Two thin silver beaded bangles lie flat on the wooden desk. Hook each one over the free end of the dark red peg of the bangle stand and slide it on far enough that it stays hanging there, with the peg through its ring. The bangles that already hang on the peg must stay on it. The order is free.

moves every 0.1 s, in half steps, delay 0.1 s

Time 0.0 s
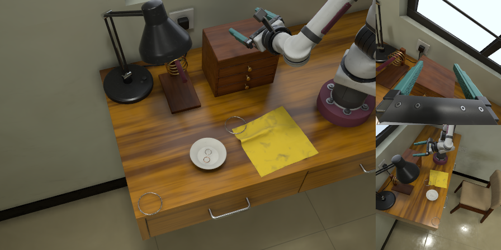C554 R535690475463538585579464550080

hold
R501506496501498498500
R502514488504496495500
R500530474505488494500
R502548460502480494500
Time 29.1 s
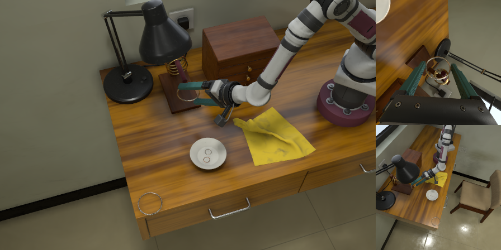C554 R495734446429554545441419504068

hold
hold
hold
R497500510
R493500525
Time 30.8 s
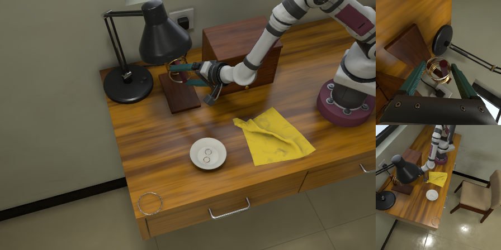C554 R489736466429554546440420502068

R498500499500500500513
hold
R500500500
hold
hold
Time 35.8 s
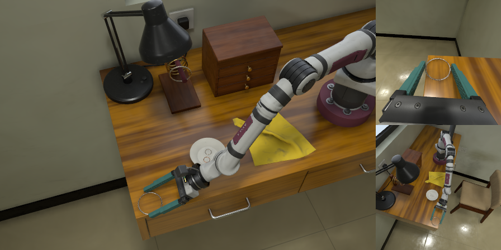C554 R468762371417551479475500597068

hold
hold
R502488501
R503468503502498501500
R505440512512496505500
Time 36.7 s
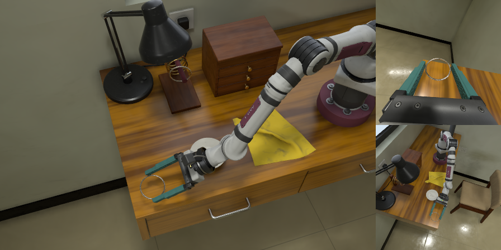C554 R472746378415551484469478592068

R539472591567486500500
R540480593568486496500
R539482594569488495500
R541482595569488492500
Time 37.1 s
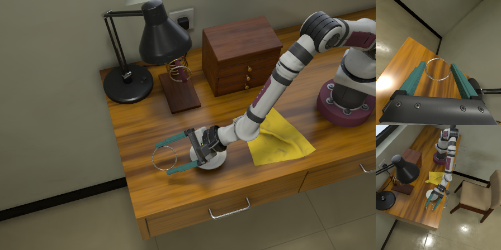C554 R481740399416555502459436565068

R541482598569488489500
R541484598567488485500
R539484597566488482500
R535484599566488479500
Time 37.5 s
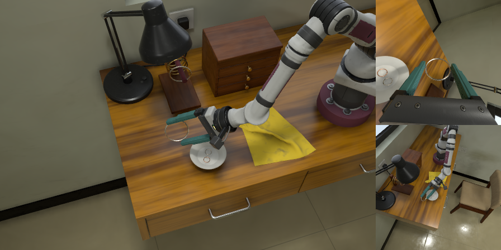C554 R488737416420557518449419530068

R533484602563490477500
R527486602553496479500
R519488596540502483500
R509492574524506489500
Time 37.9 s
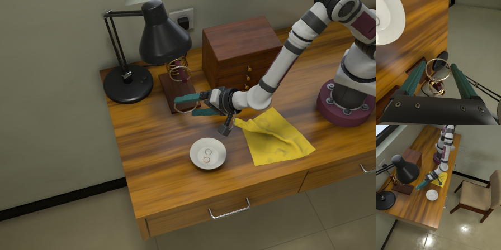C554 R494734436427558536437423495068

R502496548512508495500
R498500524504506498500
R500500510
hold
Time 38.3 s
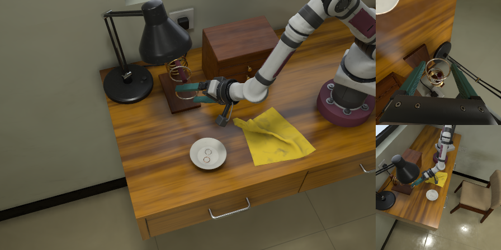C554 R494733445430557543434426491068

hold
R497500510
R495502522
R491502536
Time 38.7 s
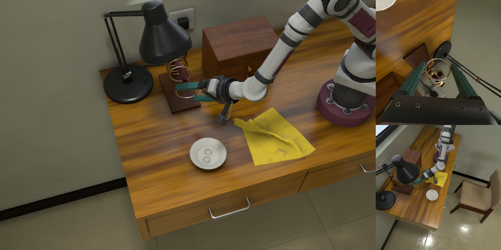C554 R494733447430557543434426491068

R488504547
R487504554
R488506552
R490508544
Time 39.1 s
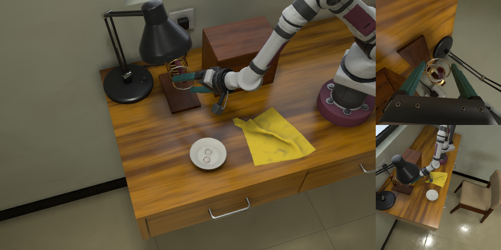C554 R492734456430557543434426491068

R491512534
R495514522
R497512513
hold
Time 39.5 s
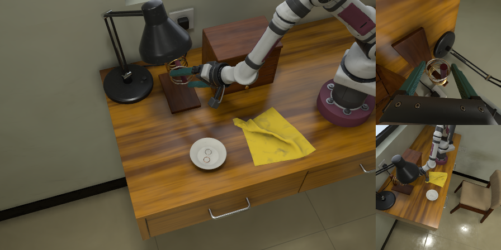C554 R490736463430557543434426491068

hold
hold
R500500500500500500513
hold
hold
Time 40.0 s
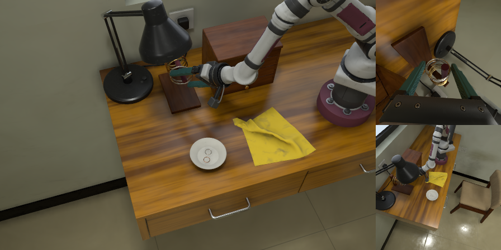C554 R490737463430557543434426491070

hold
R502500494
R507496485
R517492470
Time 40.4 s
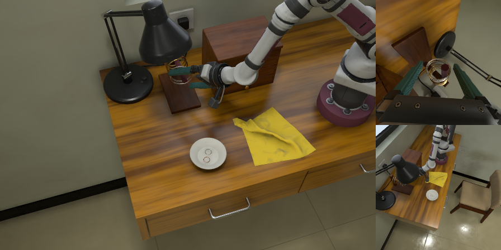C554 R490737462430557543434426491080

R528486450
R535482435
R540480429
R541480428
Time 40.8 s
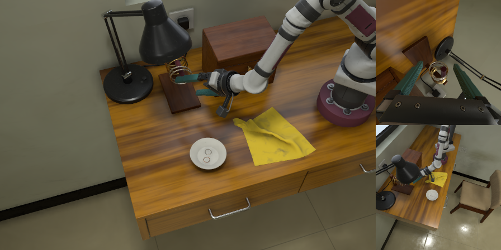C554 R497733450430557543434426491080

R539480431
R533484441
R523490459
R512494476
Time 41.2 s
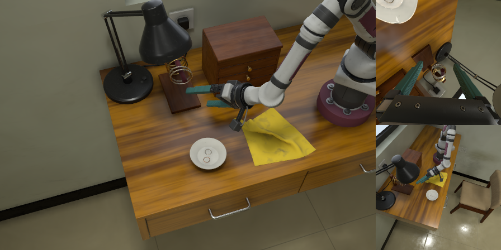C554 R504730438430557543434426491080

hold
hold
hold
R500500500
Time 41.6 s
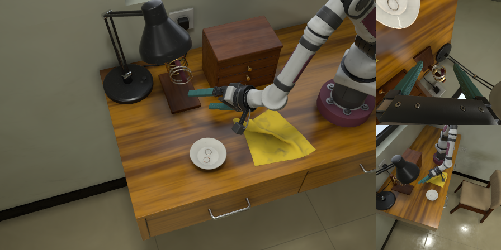C554 R505730437430557543434426491080

hold
hold
hold
hold
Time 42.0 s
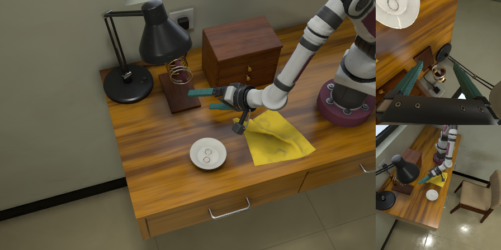C554 R505730436430557543434426491080

hold
hold
hold
hold
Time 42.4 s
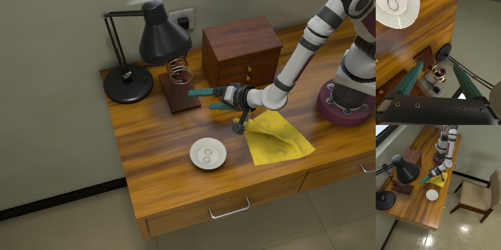C554 R505730436430557543434426491080

done
